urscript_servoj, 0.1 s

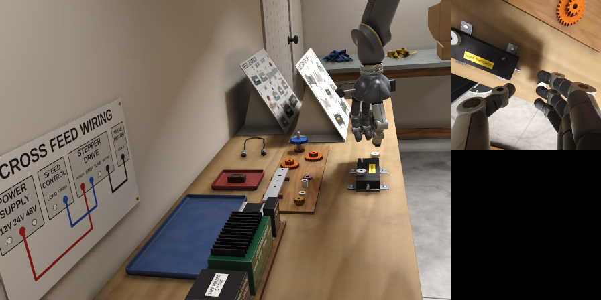R joints 29 40 2 111 -12 34 11, 506 -233 87, 0 0 -100, 71 -71 0, 38, tips 0 -32 176, 30 29 178, 0 29 178, -30 29 178. Torso joints 882. Base. Camera -36 990 520, 64 -70 -32, -76 -64 -11
servoj([0.5142, 0.6964, 0.0400, 1.9399, -0.2050, 0.5888, 0.1988])
rq_move(192)
set_thumb([0.000, -0.032, 0.176])
set_index([0.030, 0.029, 0.178])
set_middle([0.000, 0.029, 0.178])
set_ring([-0.030, 0.029, 0.178])
set_torso([0.882])
set_base([0.000, 0.000, 0.0000])

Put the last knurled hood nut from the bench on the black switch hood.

servoj([0.6180, 0.7211, 0.1308, 1.8945, -0.3319, 0.6240, -0.1039])
set_index([0.030, 0.028, 0.178])
set_middle([0.000, 0.030, 0.178])
set_ring([-0.030, 0.028, 0.177])
set_base([0.000, 0.000, 0.0001])
